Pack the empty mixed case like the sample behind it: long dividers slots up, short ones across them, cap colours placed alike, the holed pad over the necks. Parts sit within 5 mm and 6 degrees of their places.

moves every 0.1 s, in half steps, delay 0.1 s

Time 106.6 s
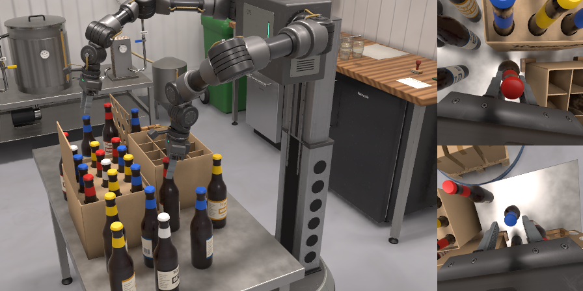C527 R374679677477597488454500589050e428586728 L460698590475597495478500598033e509593557

L502390501
L502380501e517416497
L500382503e519416501
L499386509499502502500e520416507
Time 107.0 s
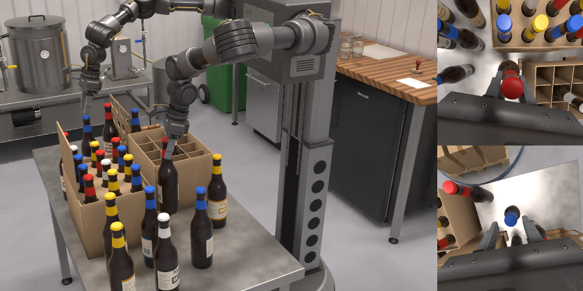C527 R374679677477597488454500589050e428586728 L460678590475597495478500598033e512578555

L498388516499504502500e518420513
L498388530499506502500e511422523
L498392543497508500500e504426532
L498396558497510500500e498428543
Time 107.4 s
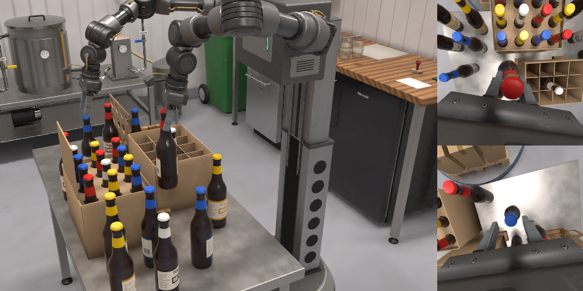C527 R374679677477597488454500589050e428586728 L460655593475597495481500598033e516562558

L495402565497512500500e496432549
L493410571496514499500e492436556
L494416577496516499500e489440563
L494434587494516501500e482450569
